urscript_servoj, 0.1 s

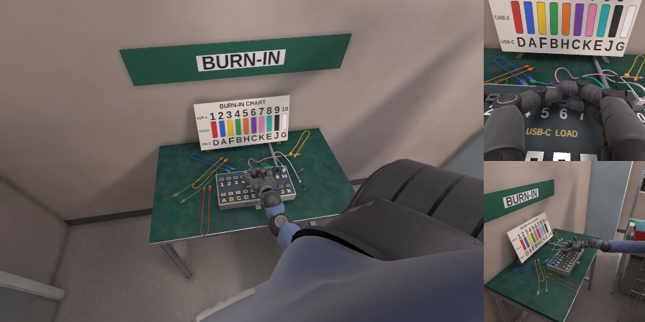R joints -24 7 9 115 14 -31 101, 607 -480 89, 82 -37 -44, -42 -91 -3, 0, tips 0 -15 159, 15 0 158, -15 15 161. Torso joints 941. Base. Head -35 50. Camera 113 -50 952, 53 -36 -77, -57 -82 0
servoj([-0.4125, 0.1147, 0.1553, 2.0044, 0.2495, -0.5408, 1.7679])
rq_move(255)
set_thumb([0.000, -0.015, 0.159])
set_index([0.015, 0.000, 0.158])
set_middle([-0.015, 0.015, 0.161])
set_torso([0.941])
set_base([0.000, 0.000, 0.0000])
set_head([-0.6096, 0.8740])

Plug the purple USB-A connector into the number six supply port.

servoj([-0.4125, 0.1134, 0.1551, 1.9938, 0.2474, -0.5305, 1.7713])
set_thumb([0.000, -0.006, 0.154])
set_index([0.015, -0.003, 0.156])
set_middle([-0.015, 0.006, 0.156])
set_base([0.000, 0.000, 0.0003])
set_head([-0.6075, 0.8730])
